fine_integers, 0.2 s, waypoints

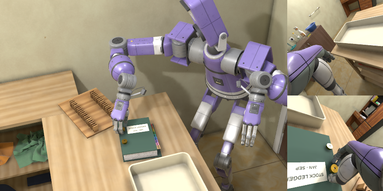R 538 -239 65, -1 0 -100, 99 15 -1, 31, tips 15 24 124, 24 70 125, 6 70 126, -10 41 60. L 421 299 205, 0 0 -100, -97 -25 0, 96, tips 15 12 123, 21 -106 124, 4 -106 125, -13 -107 122. Base. Camera 1642 659 1378, -64 -45 -62, -55 83 -4
53847,-23935,6527,-20452,-23766,41,3144,1516,2370,12441,2355,7035,12524,624,6993,12556,-1009,4130,5976,42069,29901,20454,24778,-19275,12,9600,1507,1200,12308,2107,-10571,12422,399,-10625,12528,-1252,-10685,12156,0,0,0

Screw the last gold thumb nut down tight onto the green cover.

53955,-24043,6586,-10176,-29698,-47,3274,1511,2267,12438,2346,7041,12518,622,7077,12563,-1009,4025,6522,42099,29907,20425,24773,-19319,-26,9600,1507,1199,12309,2107,-10571,12422,399,-10625,12528,-1252,-10685,12156,63,15,-2
